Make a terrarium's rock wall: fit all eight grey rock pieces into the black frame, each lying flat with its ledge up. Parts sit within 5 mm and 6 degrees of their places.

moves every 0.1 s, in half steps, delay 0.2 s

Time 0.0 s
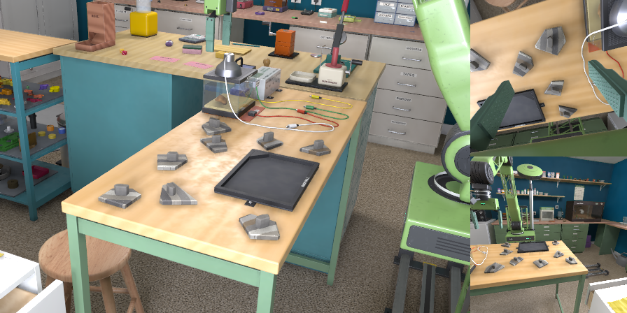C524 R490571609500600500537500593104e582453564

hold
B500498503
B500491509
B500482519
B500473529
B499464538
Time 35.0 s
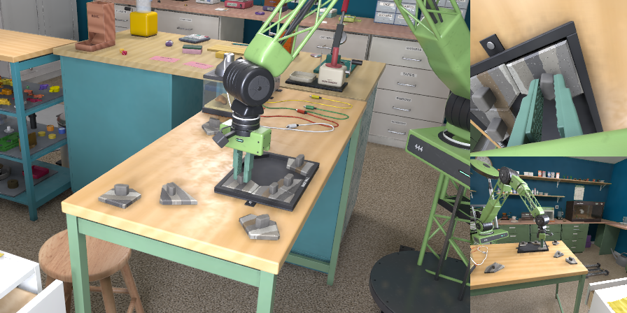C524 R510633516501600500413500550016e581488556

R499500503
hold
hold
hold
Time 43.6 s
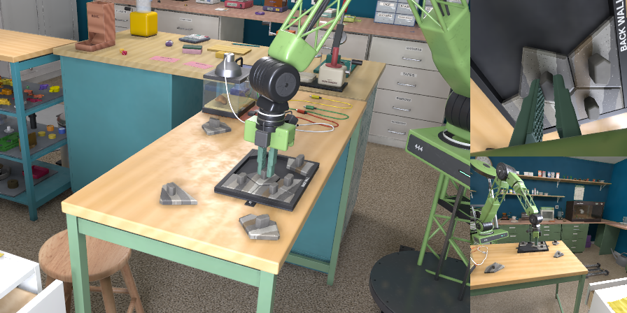C524 R524632523500600500587500450014e589480559

R500500500
hold
R500500500500500500532
hold
R500498500
R500496500
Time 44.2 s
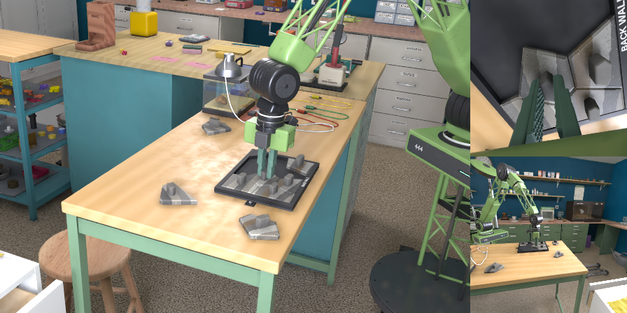C524 R524633523500600500587500450014e588480559

R500490500
R500482500
R497468499500498500500
R488454495500494500500
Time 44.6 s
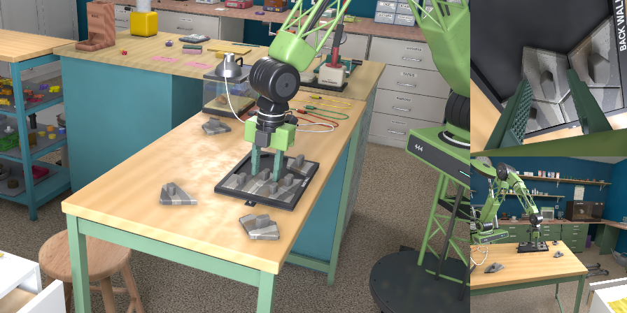C524 R524632523500600500587500450046e589479559

R470454487500482500500
R443468477500466500500
R419484468502452499500
R404494461500444500500
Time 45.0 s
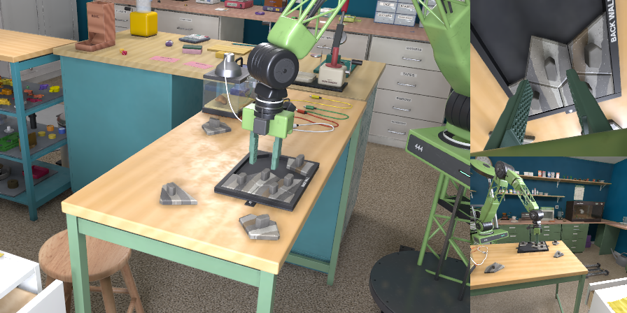C524 R521623522500600500590500456046e591477561

R396500456500438500500
R392502456500436500500
R394504455500438500500
R393506458498440501500
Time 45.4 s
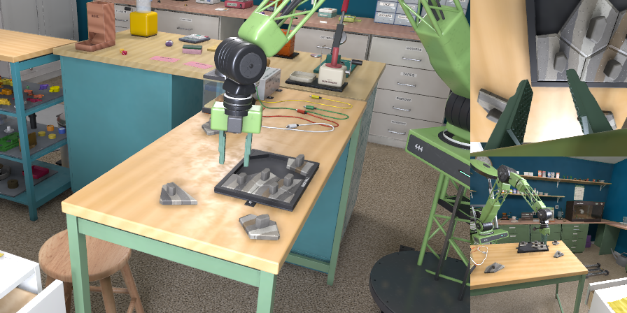C524 R502621514500600501600500495046e582487557

R401512460498448501500
R413520465498462501500
R434522473498476501500
R462520485
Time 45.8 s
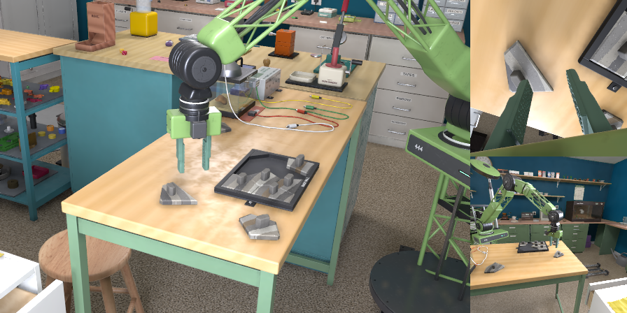C524 R479622505501600501593499538046e568503552

R483512494501498502500
hold
hold
hold
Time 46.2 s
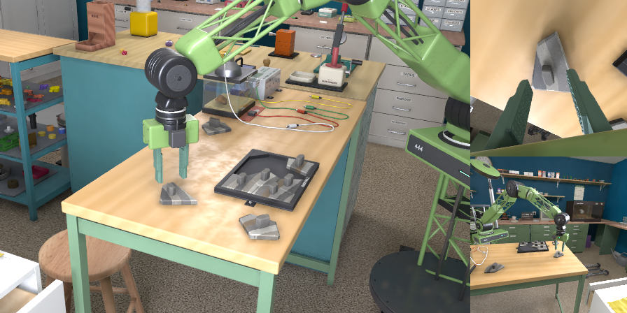C524 R469626501501600501588499548046e562513549

hold
R501512497498500501500
R502524496
R502534499
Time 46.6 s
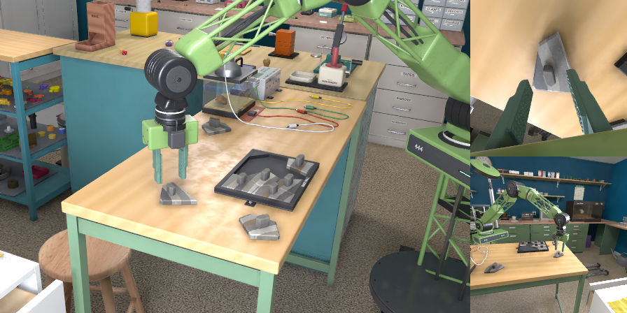C524 R469626501500600501588499548046e562513549

R502532499
R500522500
R500510500
R500504500
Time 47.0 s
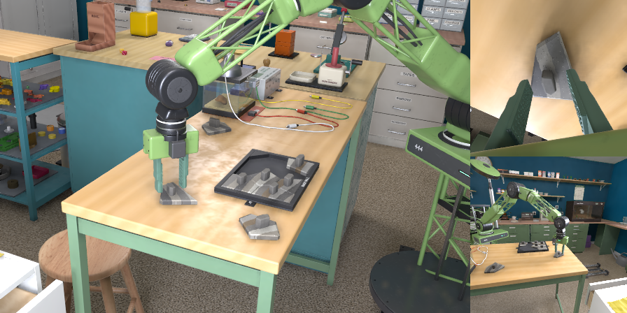C524 R470632500500600500588500548046e560515548

hold
hold
hold
R500500500500500500462
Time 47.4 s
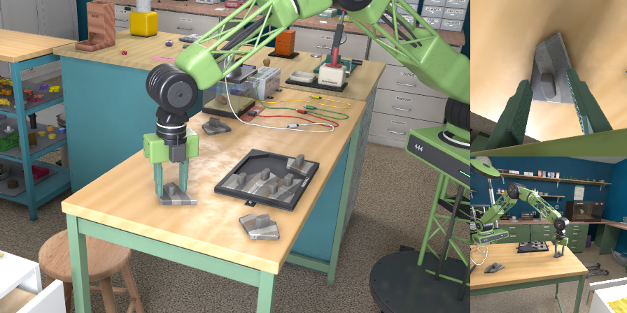C524 R470634500500600500588500548046e560516548

hold
hold
hold
hold
hold
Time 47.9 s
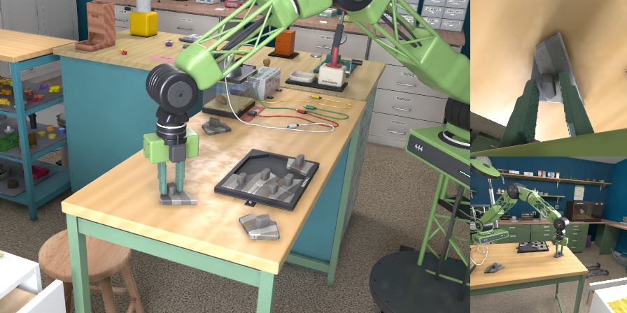C524 R470634500500600500588500548021e560516548

hold
hold
R500490500
R500474500
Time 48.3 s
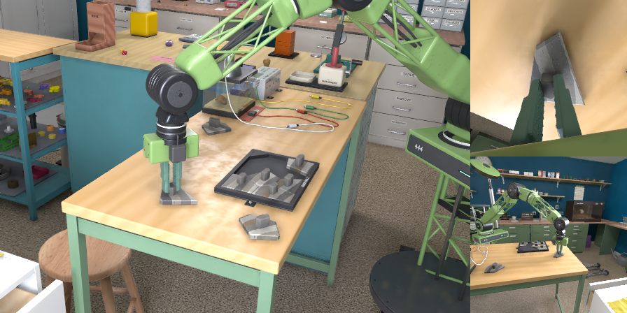C524 R470634500500600500588500548014e560516548

R501454502498498501500
R505440504500492500500
R517442513499476498500
R533458525499456498500
